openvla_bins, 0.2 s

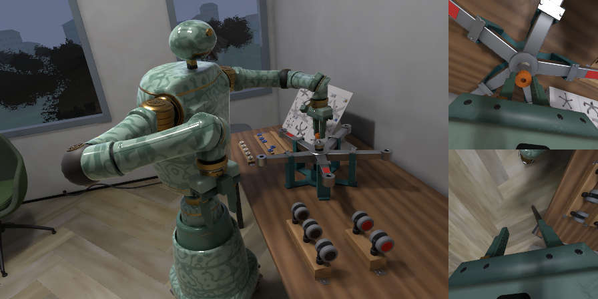R -8 153 727, 13 90 42, 76 -36 54, 63. L 391 -63 1263, 13 90 41, -33 -35 88, 31. Base. Camera 737, -13 -90 -41

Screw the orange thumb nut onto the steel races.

128 128 128 128 128 128 145 128 131 130 128 128 128 1 128 128 128
